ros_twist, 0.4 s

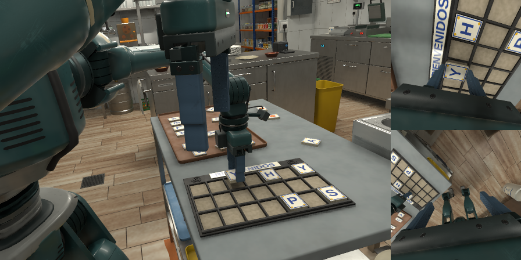R 412 -61 302, 0 0 -100, 0 -100 0, 110. L 379 272 41, 0 0 -100, 46 -89 0, 51. Base. Camera 488 -353 404, -29 89 -36, 96 28 -9

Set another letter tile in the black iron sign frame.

right_twist: {linear: {x: 0.000, y: 0.000, z: 0.000}, angular: {x: 0.00, y: 0.00, z: 0.00}}
right_gripper: {position: 0.110}
left_twist: {linear: {x: 0.001, y: -0.004, z: -0.013}, angular: {x: 0.01, y: 0.00, z: 0.00}}
left_gripper: {position: 0.041}
cmd_vel: {linear: {x: 0.000, y: 0.000}, angular: {z: 0.000}}
